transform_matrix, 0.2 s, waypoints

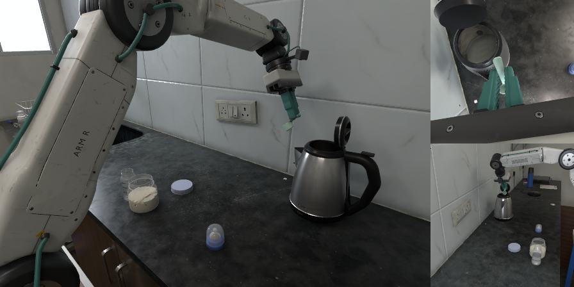R 875 -135 289, -12 -47 -88, -99 8 10, 9. Camera 241 -424 472, 68 63 -37, 67 -74 -3
matrix: -0.020 -0.992 -0.123 0.875 -0.881 0.076 -0.467 -0.135 0.473 0.099 -0.875 0.289; gripper: 0.009

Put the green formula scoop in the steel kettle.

matrix: 0.029 -0.991 -0.128 0.912 -0.818 0.050 -0.573 -0.163 0.575 0.121 -0.809 0.301; gripper: 0.007
